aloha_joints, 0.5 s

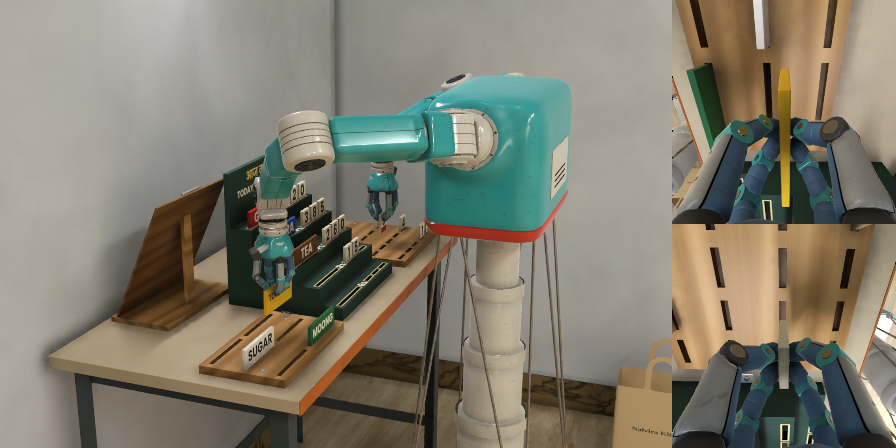R joints 60 67 -78 116 -105 73 107, 386 -290 889, 0 0 -100, -72 69 0, 9, tips 0 -11 122, 11 0 122, 0 11 122, -11 0 122. L joints 79 72 -102 111 -94 58 101, 404 335 897, 0 1 -100, 70 71 0, 8, tips 0 12 122, 10 0 123, 0 -10 122, -13 0 122. Torso joints 507. Base. Camera -454 2049 1618, 37 -88 -29, -92 -38 -1
[1.379, 1.249, -1.783, 1.935, -1.648, 1.020, 1.763, 0.07, 0.000, 0.012, 0.122, 0.010, 0.000, 0.123, 0.000, -0.010, 0.122, -0.013, 0.000, 0.122, 1.049, 1.166, -1.357, 2.016, -1.827, 1.269, 1.867, 0.07, 0.000, -0.011, 0.122, 0.011, 0.000, 0.122, 0.000, 0.011, 0.122, -0.011, 0.000, 0.122, 0.507, 0.000, 0.000, 0.000]

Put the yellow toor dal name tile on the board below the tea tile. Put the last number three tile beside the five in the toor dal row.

[1.444, 0.973, -1.722, 2.025, -1.704, 1.118, 2.155, 0.00, 0.000, -0.003, 0.113, -0.013, 0.000, 0.108, 0.000, 0.012, 0.108, 0.009, 0.000, 0.108, 1.165, 0.892, -1.361, 2.006, -1.831, 1.391, 2.126, 0.00, 0.000, 0.002, 0.114, -0.012, 0.000, 0.107, 0.000, -0.010, 0.109, 0.010, 0.000, 0.107, 0.507, 0.000, 0.000, 0.000]
